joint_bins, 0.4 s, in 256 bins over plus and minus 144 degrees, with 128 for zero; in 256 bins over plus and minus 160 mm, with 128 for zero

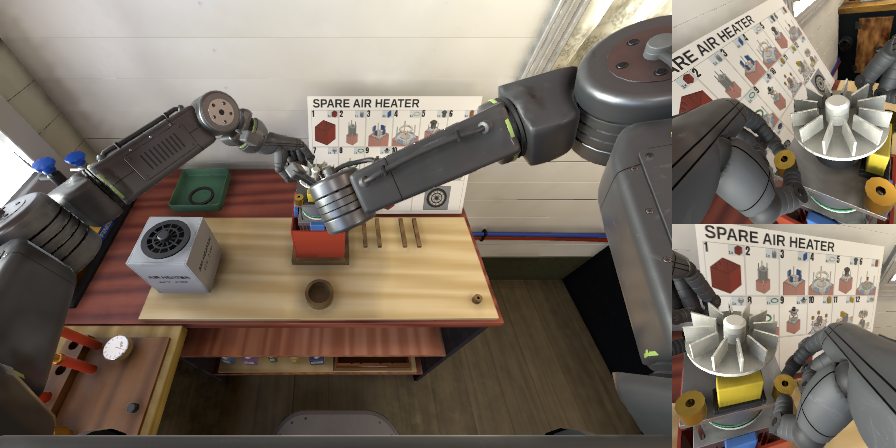R joints 106 15 -120 115 49 -77 160, 508 6 1006, 29 37 -88, 79 -62 -1, 4, tips 10 28 89, 16 52 92, 6 36 54, -8 34 50, -18 33 45. L joints 68 35 -67 78 100 -61 -3, 575 72 1005, -33 -34 -88, -72 70 0, 4, tips 17 -27 91, 15 -52 92, 6 -36 55, -8 -34 50, -18 -34 45. Torso joints 770. Base. Head 0 53. Camera 129 1 1432, 60 0 -80, 0 -100 0

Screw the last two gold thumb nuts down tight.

131 124 126 126 133 127 134 0 129 127 129 128 128 128 128 129 128 128 129 127 128 129 128 129 125 128 123 131 123 120 0 128 128 128 128 128 128 128 127 127 128 127 127 128 127 127 128 128 128 128 128 128
